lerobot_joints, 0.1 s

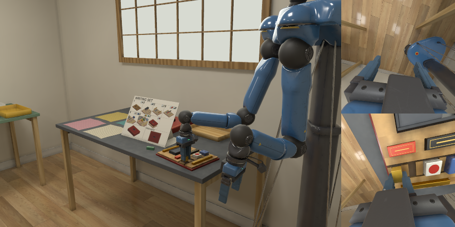R joints -14 13 85 0 -98 55, 507 -112 44, 0 0 -100, -66 -76 0, 24. L joints 43 -12 128 9 -113 -67, 305 377 124, 14 -8 -99, -47 -88 1, 94. Torso joints 738. Base. Camera 371 1326 654, 14 -96 -25, -99 -14 -2
{"right_j1.pos": -13.5, "right_j2.pos": 13.4, "right_j3.pos": 85.0, "right_j4.pos": 0.1, "right_j5.pos": -98.4, "right_j6.pos": 54.5, "right_grip.pos": 26, "left_j1.pos": 42.6, "left_j2.pos": -11.8, "left_j3.pos": 127.6, "left_j4.pos": 9.5, "left_j5.pos": -112.8, "left_j6.pos": -66.8, "left_grip.pos": 100, "t1.pos": 737.9, "forward.pos": 0.0, "left.pos": 0.0, "turn_left.pos": 0.0}

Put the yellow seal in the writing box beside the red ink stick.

{"right_j1.pos": -13.8, "right_j2.pos": 13.3, "right_j3.pos": 85.2, "right_j4.pos": 0.1, "right_j5.pos": -98.4, "right_j6.pos": 54.8, "right_grip.pos": 0, "left_j1.pos": 42.7, "left_j2.pos": -11.9, "left_j3.pos": 127.7, "left_j4.pos": 9.5, "left_j5.pos": -112.8, "left_j6.pos": -66.8, "left_grip.pos": 100, "t1.pos": 737.9, "forward.pos": -0.1, "left.pos": 0.1, "turn_left.pos": 0.0}
